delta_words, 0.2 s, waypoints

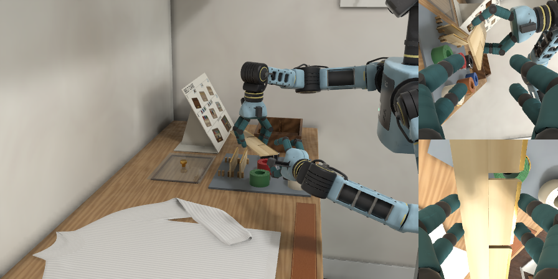R 137 455 1417, -1 100 -1, 95 1 31, 55, tips 19 -35 131, 19 36 131, -19 36 131, -19 -35 131. L 199 433 1221, -27 4 96, 25 -96 11, 46, tips 19 30 131, 19 -33 131, -19 -33 131, -19 33 131. Base. Camera 629, 0 30 95, 100 0 0

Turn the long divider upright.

R right 0 close 15t500508499i500487498m500487498r500513498 L left 3 down 8 away 11 tipaway 3 ccw 1 tipright 5 close 8t500495500i500505500m500505500r500495500 B500500500
